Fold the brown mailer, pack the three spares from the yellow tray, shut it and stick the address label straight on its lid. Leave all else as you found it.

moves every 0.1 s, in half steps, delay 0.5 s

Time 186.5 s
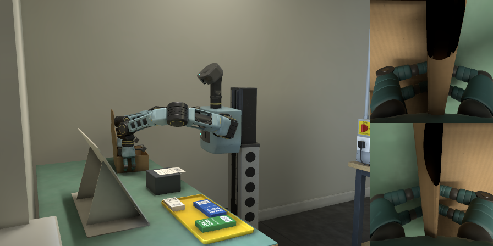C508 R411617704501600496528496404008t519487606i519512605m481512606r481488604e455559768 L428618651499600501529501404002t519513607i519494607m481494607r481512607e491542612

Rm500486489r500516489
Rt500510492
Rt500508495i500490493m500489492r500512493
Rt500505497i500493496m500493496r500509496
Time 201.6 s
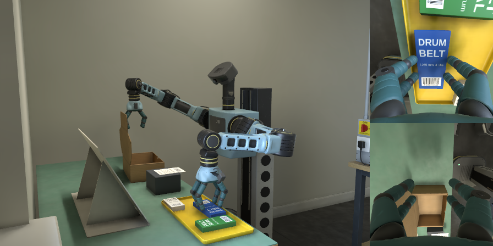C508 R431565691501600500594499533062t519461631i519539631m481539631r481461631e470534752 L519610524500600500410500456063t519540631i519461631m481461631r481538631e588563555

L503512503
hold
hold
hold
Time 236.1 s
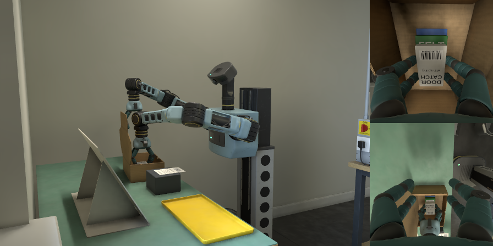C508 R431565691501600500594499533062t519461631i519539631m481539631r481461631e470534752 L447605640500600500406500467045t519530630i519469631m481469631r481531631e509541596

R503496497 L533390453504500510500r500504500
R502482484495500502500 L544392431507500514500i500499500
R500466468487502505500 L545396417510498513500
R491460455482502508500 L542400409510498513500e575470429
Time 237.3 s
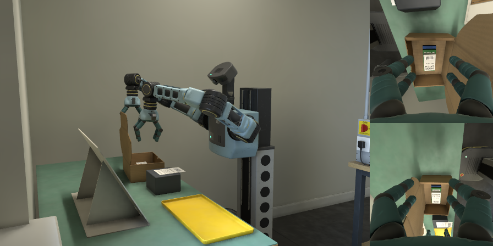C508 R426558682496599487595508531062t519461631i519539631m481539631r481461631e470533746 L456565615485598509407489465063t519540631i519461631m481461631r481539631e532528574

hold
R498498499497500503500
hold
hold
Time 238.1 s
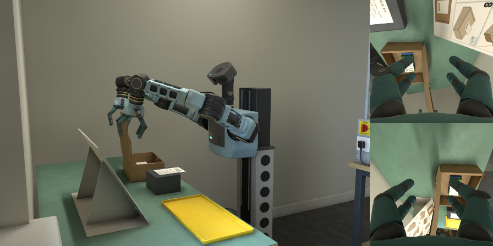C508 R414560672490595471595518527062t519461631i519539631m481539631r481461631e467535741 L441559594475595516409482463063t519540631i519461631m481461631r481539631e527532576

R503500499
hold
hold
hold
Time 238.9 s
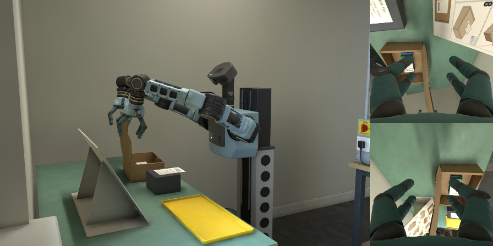C508 R414560672490595471594518527062t519461631i519539631m481539631r481461631e467535741 L440560595475595516409482463063t519540631i519461631m481461631r481539631e527532576

R503516497504498491500 L502516505504502491500
R505532493507494483500t500505500 L501532509507504483500i500505500m500505500r500495500
R504542491507494477500t500505500i500495500m500495500r500505500 L499542513509506478500t500495500i500505500m500505500r500495500
R504542491507494477500t500505500i500495500m500495500r500505500 L497544512509506478500t500495500i500505500m500505500r500495500
R504538491507494479500t500505500i500495500m500495500r500505500 L498538510507504479500i500505500m500505500r500495500
R505530493507494483500t500505500i500495500m500495500r500505500 L501530509505504483500t500495500i500505500m500505500r500495500
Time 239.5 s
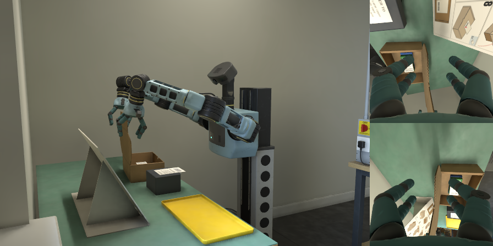C508 R414560672491595472595517527056t519464631i519537631m481536631r481463631e467535740 L440560595476596516408483464056t519536631i519463631m481464631r481536631e525534576

Rt500505500i500495500m500495500r500505500 L502518505503502488500t500496500i500505500m500505500r500495500
R504508500t500505500i500495500m500494500r500506500 Lt500496500i500505500m500505500r500495500
Rt500505500i500495500m500494500r500506500 Lt500496500i500505500m500505500r500495500
R504500502t500505500i500494500m500494500r500506500 Lt500496500i500506500m500505500r500495500
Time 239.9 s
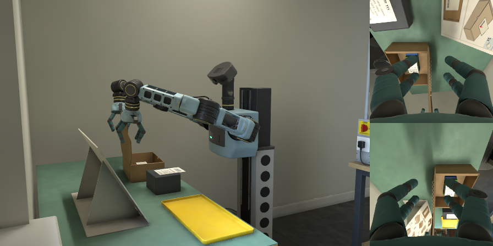C508 R414568670505597476595503531045t519470631i519532631m481531631r481468631e466538733 L440568597489597522406497466046t519530631i519468631m481469631r481531631e519537580

Rt500505500i500494500m500494500r500506500 Lt500496500i500506500m500505500r500495500
Rt500505500i500494500m500494500r500506500 Lt500496500i500506500m500505500r500495500
Rt500505500i500494500m500494500r500506500 Lt500496500i500506500m500505500r500495500
Rt500505500i500494500m500494500r500506500 Lt500496500i500506500m500505500r500495500
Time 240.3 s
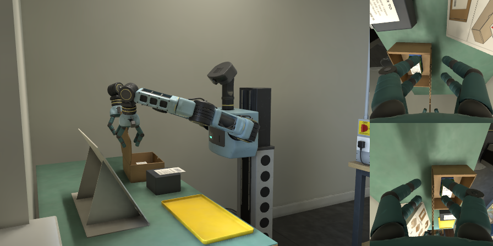C508 R415570669510597478594498533034t519476631i519526631m481525631r481474631e465539730 L440570597495597523406503467036t519526631i519474631m481474631r481526631e517538583

Rt500505500i500494500m500494500r500506500 Lt500496501i500506500m500505500r500495500
Rt500505500i500494500m500494500r500506500 Lt500496501i500506500m500505500r500495500
Rt500505500i500494500m500494500r500506500 Lt500496500i500506500m500505500r500495500
Rt500505500i500494500m500494500r500506500 Lt500494500i500506500m500505500r500495500
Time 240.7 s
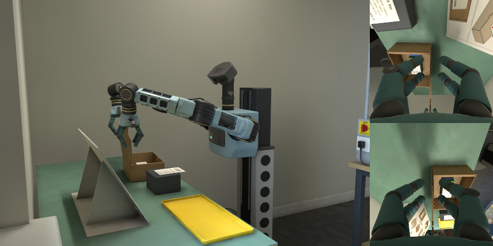C508 R415570669510597478594498533022t519482631i519520631m481519631r481481631e465539730 L440570597494597523406503467024t519521631i519480631m481479631r481520631e517538583

Rt500505500i500494500m500494500r500506500 Lt500494500i500506500m500505500r500495500
R504498502500502500500t500505500i500494500m500494500r500506500 Lt500495500i500506500m500505500r500495500
R506498502500508500500t500505500i500494500m500495500r500505500 L506500502500492500500t500494500i500506500m500505500r500495500
R507500503500518500500t500506497i500490495m500489495r500511495 L507500503500484500500t500494500m500505500r500495500
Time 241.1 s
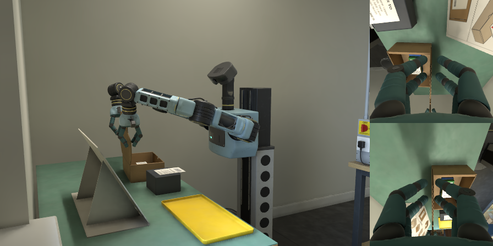C508 R415570669510597478594498533009t519488631i519513631m481512631r481487631e465539730 L440570597494597523406503467013t519516631i519487631m481485631r481515631e517538583

R514500504500532500500t500518489i500473482m500471481r500528481 L515498506499468502500t500499500i500501500m500505500r500495500
R522500505499546502500t500528480i500460466m500458464r500540466 L520498510499454502500t500493497i500511495m500508496r500492496
R528498505501558503500t500529478i500459463m500457460r500541462 L526500515499442502500t500481489i500529481m500526484r500475484
R533498505501564503500 L526500520499434502500t500470480i500541466m500539468r500462469
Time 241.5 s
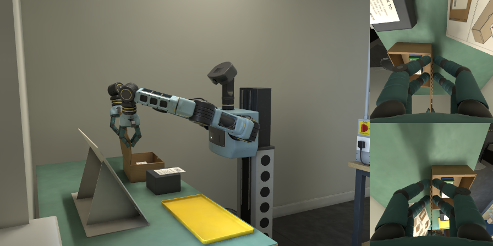C508 R415570669510597478595498532000t519492632i519508632m481508632r481492632e465539730 L440570597494597523406503466001t519510631i519493632m481490631r481510631e517538583

R532498500500568500500 L528498522500432500500t500468476i500542460m500542462r500460464
R534498497500570500500t500528480m500458461 L525498523500430500500t500469477i500542461
R533498494500570500500e511480520 L522498524500430500500m500541463r500461465
R532498491499570502500 L519498527499430502500t500470478
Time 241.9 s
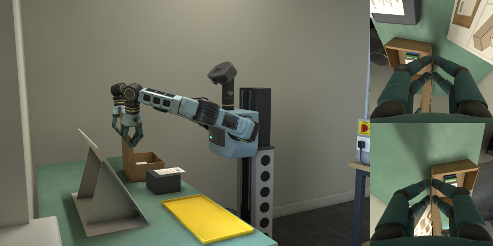C508 R417570670503597476600499508000t519494630i519506631m481507631r481495631e466539738 L442570598488597520417501444000t519508631i519495631m481493631r481507631e522537577

R533498488498570504500 L518498529500430504500
R534500486498570506500 L517500531500430506500
R534502486496568505500 L515502532499432508500
R533504483494566508500 L515504532500434511500
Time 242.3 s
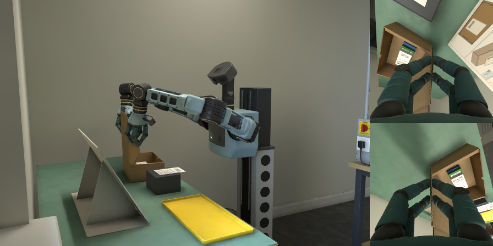C508 R422570670493597477595500468000t519494630i519506630m481506631r481495631e467536744 L446570602481597513446500416000t519507630i519495631m481494630r481506630e528534573

R534506486491562511500 L517506533500438515500
R537508485489560517500 L521508533500440520500
R540512488483554521500 L523512533500446526500
R541518491479546526500 L526516532500452532500
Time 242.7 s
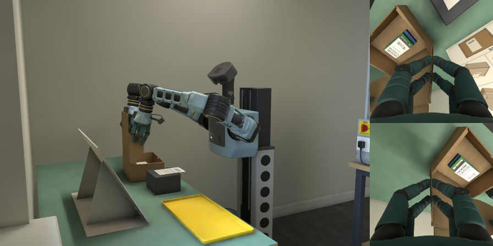C508 R427570668481596482573501432000t519494630i519506630m481506631r481494631e469533746 L449570607474597503485499401000t519507630i519495631m481494630r481506630e531531573

R542524498474534531500 L530522527500466541500
R543530501474520532500 L533528525499480543500e533510473
R539530501477506529500e475576535 L531528519499494539500e512562455
R528526505483498525500e457624530 L524524514498502532500e489614448
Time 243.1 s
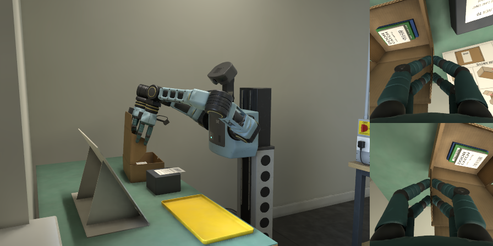C508 R433572665466593485544502410000t518494630i519506630m481506631r481494631e471529747 L451572612465593491521499402000t519507630i519495631m481494630r481506630e534528573

R518522508486494522500e458638522 L518520508497504527500e479640450
R513522510488494523500e474620520 L516520502496506526500t500470480m500539465r500459464e490630461
R515526511489490526500e490596524 L519524501493510527500e505604472
R515528511489488528500e501576529 L519526501490512528500e518580477
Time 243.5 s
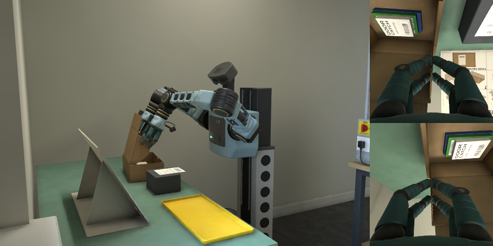C508 R439576665447582479530495405000t518494630i519506630m481506631r481494631e472531753 L457576616446582484536505407000t519507630i519495631m481494630r481506630e538529569

R510522508492490520500e505548524 L514518502492510520500e518552484
Re504526517
hold
hold
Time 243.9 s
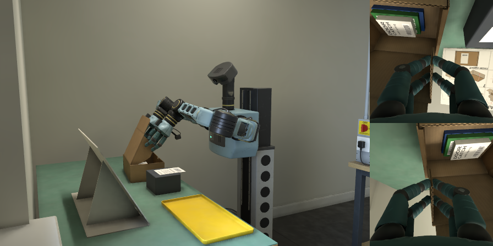C508 R442579666437572471534492406000t519494629i519506630m481506631r481494631e467552757 L459579617433572484531509405000t519507630i519495631m481495630r481507630e536551561

Rt500526483i500461466m500460464r500540465
Rt500513493i500478487m500477486r500522487
R500500500t500499500i500501500m500501500r500499500
Rt500498500i500502500m500502500r500498500
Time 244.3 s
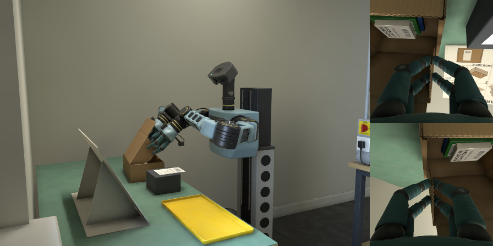C508 R444582667432565466539492408000t519494629i519506630m481506631r481494630e467558760 L461582617426565485527508404000t519507630i519495631m481495630r481507630e539557559

R503496503502498501500t500496500i500504500m500504500r500496500
R513488510506490502500t500494501i500506500m500507500r500494500 Lt500471480i500542460m500539463
R524478514509482504500t500493501i500506500r500494500
R534468518511472505500t500494501r500495500
R534464523512466503500t500498501i500502500m500502500r500498500
R523468538514460502500t500501500
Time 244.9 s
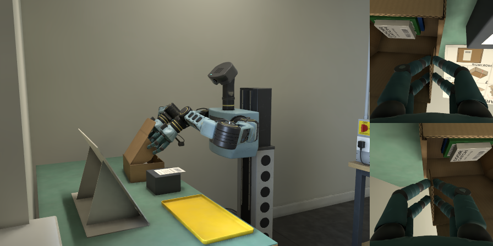C508 R444581667432565465539492408001t519491630i519509631m481509631r481491631e467558760 L461582617426565485527508404000t519507630i519495631m481495630r481507630e539557559

R509470556516458498500
R491458579520476484500t500501500
R480436589523500466500
R481400561525518454500
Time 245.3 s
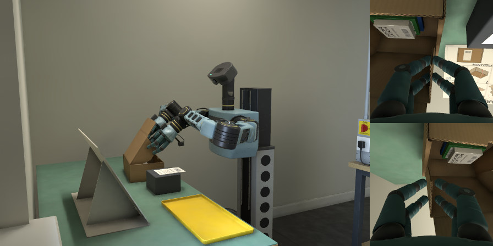C508 R449577670436566460552498414014t519484631i519514631m481515631r481485631e470556765 L461582617426565485526508404000t519507630i519495631m481495630r481507630e539557559

R488376519529526447500e454420407
R502372460531526446500e449388357
R512388414533526447500e472362333
R522418379532528448500e502360319
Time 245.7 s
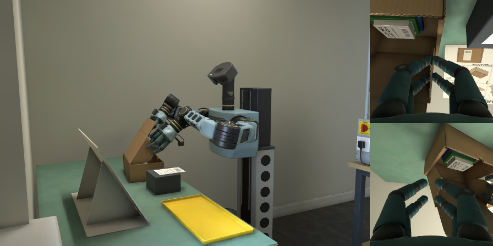C508 R449570682448575458564502424012t519485631i519514631m481515631r481485631e478555776 L461582617426566485527508404000t519507630i519495631m481495630r481507630e539557559

R526450364531530450500e530374309
R527482357531530452500e547408299
R526508364529528456500e556444302
R536536409519520471500e542468379
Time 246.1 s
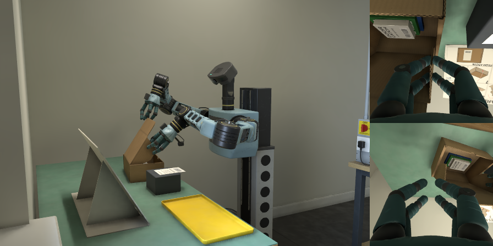C508 R448551680472593478553496415012t519485631i519514631m481515631r481485631e470538757 L461582617426566485527508404000t519507630i519495631m481495630r481507630e538557560

R542556461e519484469
R535548499
hold
R507510505500502500500
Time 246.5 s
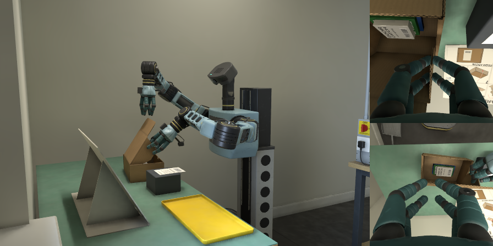C508 R452545656501600499538499407012t519485631i519514631m481515631r481485631e476520723 L461582617426566485527508404000t519507630i519495631m481494630r481506630e538557560

hold
hold
R503502503 Lt500477487i500535473m500533474r500467476
L504496502t500492496i500514493m500513493r500487494
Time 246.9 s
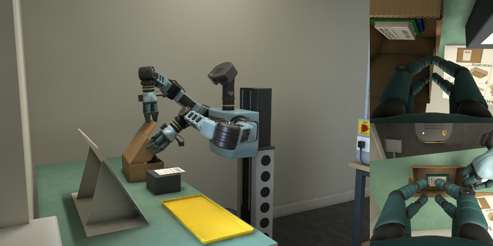C508 R458553652506600502533500406012t519485631i519514631m481514631r481485631e479518720 L461582617426565485527508404000t519507630i519495631m481494630r481506630e539557559

Lt500501500i500499500m500499500r500501500
L507492503t500503500i500497500m500497500r500503500
L517484507496508498500t500504500i500495500m500496500r500505500
Rm500502500 L528474510493518497500t500505500i500491499m500494500r500507500
L537468509489530495500t500505500i500493500
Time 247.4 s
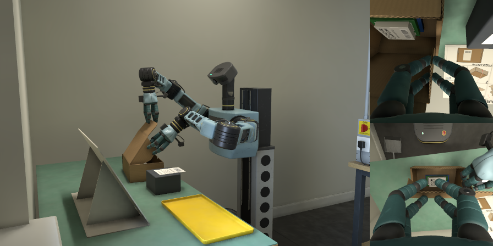C508 R458553651506600502533500406012t519485631i519514631m481514631r481485631e479518720 L461582617426565485526508404000t519507630i519495631m481494630r481506630e539557559

L541466506489534495500t500502500r500503501
L536472497489532495500
Rm500501501 L529480488491528496500
L522486479493526495500
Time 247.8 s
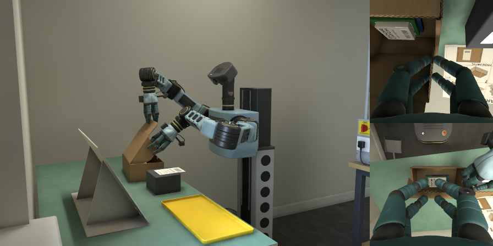C508 R458553651506600502533500406012t519485631i519514631m481514631r481485631e479518720 L463580617426566486524507403004t519512631i519491631m481490631r481510630e540556559

L519492471493528495500
L510498444495530496500
L498508415495534496500
L475516399497538497500
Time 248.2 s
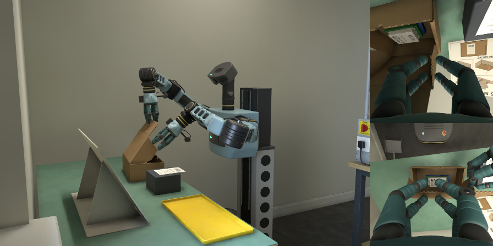C508 R458553651506600503533500406012t519485631i519514631m481515631r481485631e479518720 L469575618426567496506500400013t519515631i519486631m481486631r481514631e549555556

L451522399496540498500
L426526413494540500500
R502502505 L410530430494540500500
R518516510 L396532453494540498500e420508510
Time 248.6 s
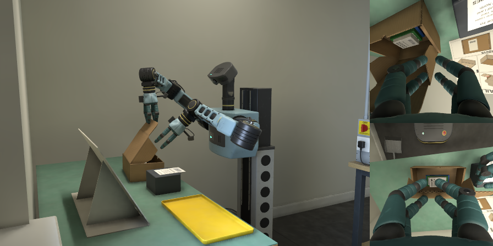C508 R458553651506600502533500406012t519485631i519514631m481515631r481485631e479518720 L471574611428569506489496401013t519514631i519486631m481485631r481514631e563558553

R536532517 L387534475494540498500
R550544521 L383532501494538500500
R554550522 L383532525494538500500
R550556521 L390530552494538500500
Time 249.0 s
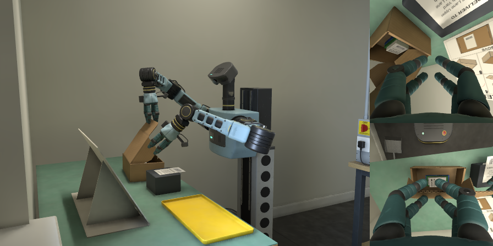C508 R458553651506600503533500406012t519485631i519514631m481514631r481485631e478518720 L462578594432570521465495406013t519514631i519485631m481485631r481514631e565561552

R548560520 L400528573494540498500
R544562518 L413524594494540498500
R541566517 L427520608494540498500
R536568517 L441518621494540500500
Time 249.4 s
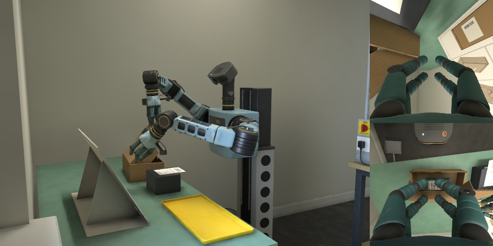C508 R464559653506600503533500406012t519485631i519514631m481515631r481485631e478518727 L443584590440572535444494417013t519514631i519486631m481485631r481514631e546562556

R532572516 L454516626494540500500
R527572513 L469514632494540500500
R524574510 L481512630494538498500
R518580508 L498514610496526498500
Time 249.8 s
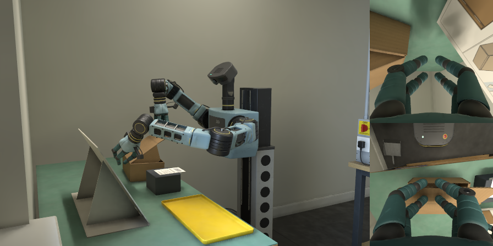C508 R472569656506600503533500406012t519485631i519514631m481515631r481485631e476519731 L426589602451574547426493433013t519514631i519485631m481485631r481514631e525564568

R513584505 L512516581
R506582502m500499500 L518512546
R501572498
R491556496
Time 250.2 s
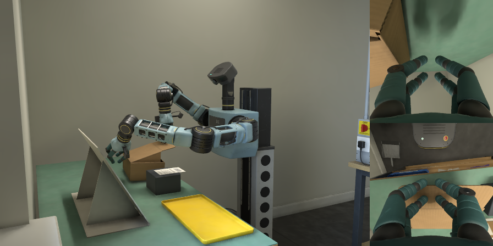C508 R477582658506600503533500406012t519485631i519514631m481515631r481485631e474522733 L419592623464575555412492453013t519514631i519485631m481485631r481514631e512563583

R484544496 L503502503
R478532495
R477520493 Li500496501
R477508493m500502500 Li500495501
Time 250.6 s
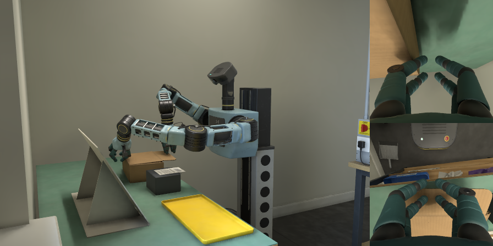C508 R478596659506600502533500406012t519485631i519514631m481514631r481485631e471526732 L420594636469576557408492461011t519514631i519487631m481485631r481514631e510564585

R481502494r500499501 Li500494502
R498514499499500502500 Li500493502
R517530507498500504500m500502501
R536536513 Li500492502
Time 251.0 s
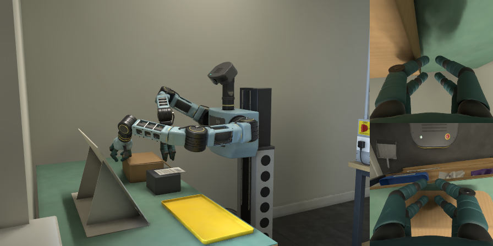C508 R476603658506600503533500406012t519485631i519514631m481513631r481486631e470529730 L420594636469576557408492461010t519514631i519489630m481485631r481514631e510564586

R545528517r500498501 Li500491502
R549512518499500502500e510482502
R541498515e519466501 Li500491503
R518486508499500502500e520466500 Li500491503
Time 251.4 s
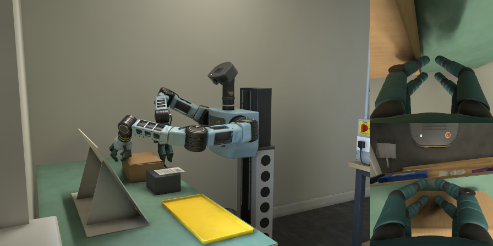C508 R474604657506600503533500406012t519485631i519514631m481514631r481486631e469530730 L420594636469576557408492461009t519514631i519489630m481485631r481514631e510564586

R490474498498500504500m500499500
R472458490498500504500 Li500491503
R460442486498500506500 Li500490502
R453436483498500506500m500498499
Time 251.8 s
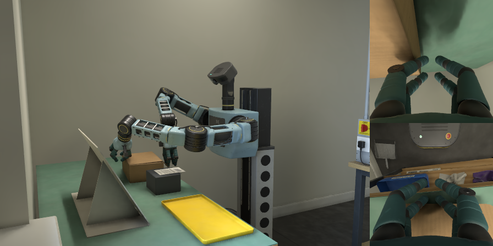C508 R482609660505600502533500406012t519485631i519514631m481516632r481485631e471527730 L420594636469576557408492461011t519514631i519487630m481485631r481514631e510564586

R449438483498500506500
R445450481498500506500 Li500489503
R445462481498500506500 Li500488503
R447480482498500506500r500501499
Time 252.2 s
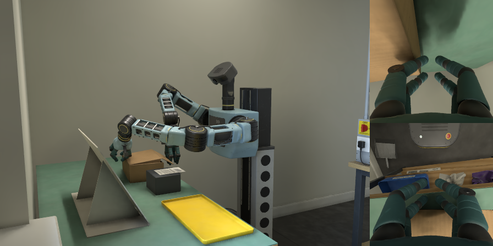C508 R480604659503600501533500406012t519485631i519514631m481515632r481485632e473523731 L420594636469576557408492461011t519514631i519487631m481485631r481514631e510564586

R453494483498500506500
R468512489497500507500 Li500487503
R483522495
R494520500
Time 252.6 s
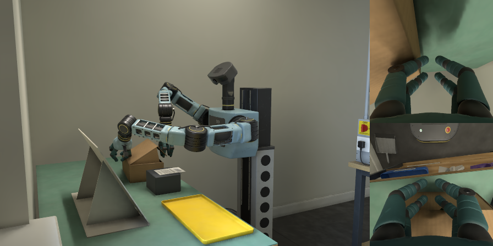C508 R472595656500600500533500406012t519485631i519514631m481514631r481485632e474522731 L420594636469576557408492461011t519514631i519488630m481485631r481514631e510564586

R500510500499500502500
Li500487503
R502500501
Li500486503
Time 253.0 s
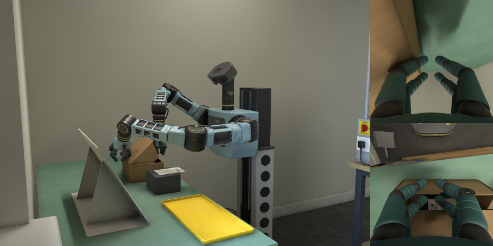C508 R464594654496600499533500406012t519485631i519514631m481514631r481485631e473524729 L419594636470577557408493461012t519514631i519486631m481485631r481514631e510564586

L506498500
Rr500500501 L518466494
L531432487
L554410485
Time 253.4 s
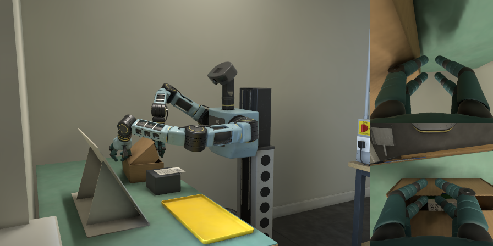C508 R464596654495600498533500406012t519485631i519514631m481514631r481486631e473524729 L420594636469576557408492461011t519514631i519487631m481485631r481514631e510564586

Rm500500501 L573410491i500501499
L592430502i500509498
R500500500499500502500m500501501 L599450511i500511498
R502502501498500506500m500501500 L583480515i500508498
R502502501496500509500 L555502514
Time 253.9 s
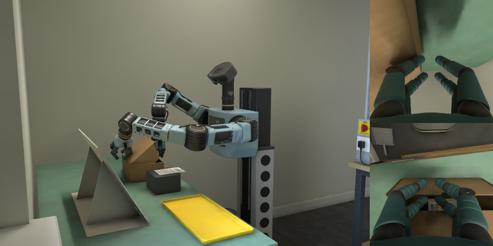C508 R464596654495600498533500406012t519485631i519514631m481514631r481485631e473524729 L423587635469576557408492461022t519514631i519476633m481485631r481514631e513561582

R504498502496500509500r500501499 L534516512
R506492502 L525520508
R509486504 L525524508i500498501
R517480505 L525526508
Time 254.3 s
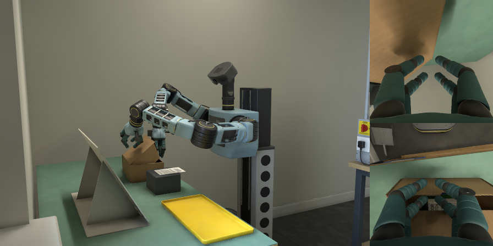C508 R464596654495600498533500406012t519485631i519514631m481514632r481485632e473524729 L438576635468576556409491460016t519514631i519482632m481485631r481514631e521558571

R527478509 L527526509i500494502
R535476515 L527528509i500493503
R543470527 L527532509i500492503
R546464541502496501500 L522536509i500491503
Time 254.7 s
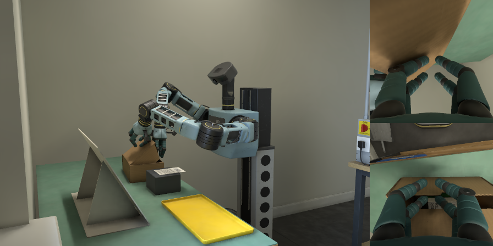C508 R464596654490599496533500406012t519485631i519514631m481515631r481486631e474522730 L444578637469576557408492461009t519514631i519489629m481485631r481514631e524560569

R529468545504484502500 L522536509
R508474544506468502500 L520534508i500492503
R487480542506458502500 L514530508i500493502e509504493
R478482538505454504500 L507526503e506502496
